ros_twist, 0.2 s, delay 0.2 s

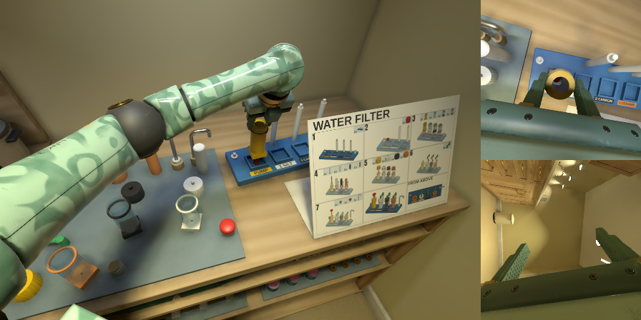R -191 -203 744, -79 54 29, 0 -47 88, 110. L 636 149 1044, 32 26 -91, 61 -79 -1, 44. Base. Camera 127 26 1425, 67 23 -71, 33 -94 0

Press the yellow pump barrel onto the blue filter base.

right_twist: {linear: {x: 0.000, y: 0.000, z: 0.000}, angular: {x: 0.00, y: 0.00, z: 0.00}}
right_gripper: {position: 0.110}
left_twist: {linear: {x: 0.000, y: 0.001, z: -0.039}, angular: {x: 0.00, y: 0.00, z: 0.00}}
left_gripper: {position: 0.032}
cmd_vel: {linear: {x: 0.000, y: 0.000}, angular: {z: 0.00}}
